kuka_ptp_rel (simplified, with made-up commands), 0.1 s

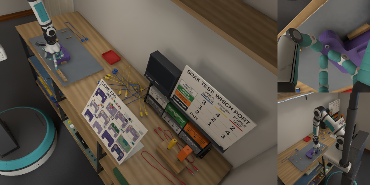R joints -1 45 123 1 12 4, 461 9 877, 0 0 -100, 100 -7 0, 16, tips 0 -16 133, 112 -36 129, 10 13 133, -10 13 133, -112 -37 129. Torso joints 829. Base. Camera 40 -1109 1983, 51 37 -78, 73 -66 17

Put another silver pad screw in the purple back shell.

PTP_REL {A1 2.37, A2 -0.65, A3 0.60, A4 0.58, A5 0.09, A6 -0.72}
GRIP(16.6)
